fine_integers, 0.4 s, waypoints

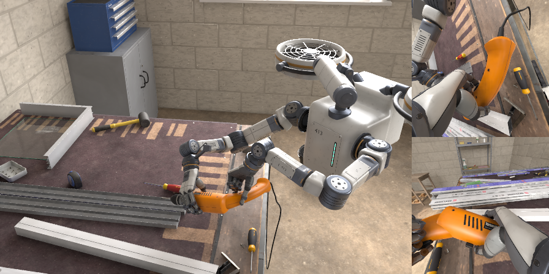R 549 -141 156, -21 61 -77, 93 36 3, 52, tips 6 15 124, 21 83 126, 4 81 125, -12 80 122, -28 88 108. L 459 -61 194, 50 23 -83, 22 89 39, 31, tips 15 -16 124, 15 -79 125, 6 -44 65, -9 -40 58, -21 -40 53. Camera 1176 776 1122, -49 -70 -52, -81 58 -2
54939,-14145,15589,-14177,-20925,-5527,5167,556,1533,12364,2101,8270,12559,406,8130,12510,-1212,8046,12167,-2756,8820,10824,45869,-6053,19405,4376,25821,4507,3069,1496,-1565,12443,1472,-7883,12535,611,-4385,6517,-940,-4012,5839,-2111,-4011,5254

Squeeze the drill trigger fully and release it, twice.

54854,-14155,15943,-14158,-20794,-5547,3673,1062,5443,11277,2125,6486,12352,387,7539,12404,-1116,8017,12173,-2768,8318,10967,45824,-6064,19476,4355,25826,4411,5543,1472,242,12343,1411,-9588,12477,609,-4391,7095,-941,-4016,6247,-2130,-4010,5523
